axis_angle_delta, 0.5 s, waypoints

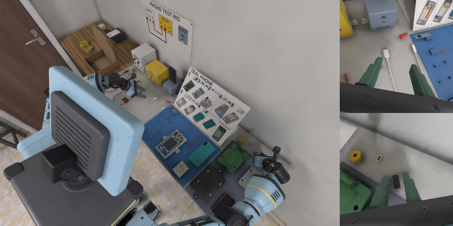R 700 -464 25, 55 33 -77, 52 -86 1, 26. L 576 306 118, 51 -44 -74, -64 -77 1, 54. Base. Camera 191 -296 945, 38 37 -85, 64 -77 -5

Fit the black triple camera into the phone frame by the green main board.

right position: 0.1 0.4 -1.3; rotation: 0.01 -0.03 -1.00 0.9
left position: 0.0 0.0 0.0
base: 0.0 0.0 0.0
